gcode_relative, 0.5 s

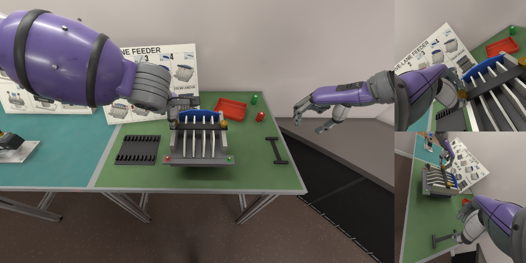R 442 -312 196, 0 0 -100, 66 75 0, 35, tips 15 21 125, 24 72 125, 6 72 125, -10 40 66. L 499 78 151, 0 0 -100, -100 -7 0, 17, tips 15 -29 124, 24 -62 125, 6 -61 125, -10 -43 56. Base. Head 0 50. Camera 158 0 504, 64 0 -76, 0 -100 0

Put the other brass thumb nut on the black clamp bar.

T1 G91 G1 X0.0 Y0.0 Z0.0 A0.0 B0.0 C0.0 S36.1
T2 G91 G1 X-1.7 Y-0.6 Z-0.4 A0.1 B0.5 C-45.3 S2.7
